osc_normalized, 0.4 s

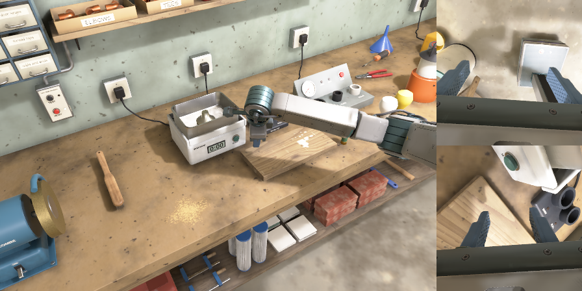R 508 -681 82, 12 -43 -90, 22 -87 44, 56. L 451 377 308, 0 0 -100, 0 -100 0, 110. Camera 359 88 703, 26 -72 -64, -95 -29 -6

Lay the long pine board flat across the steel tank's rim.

[-0.007, -0.004, -0.051, -0.012, 0.009, 0.007, -0.01, 0.002, -0.002, 0.000, 0.000, 0.000, 0.000, -1.00]
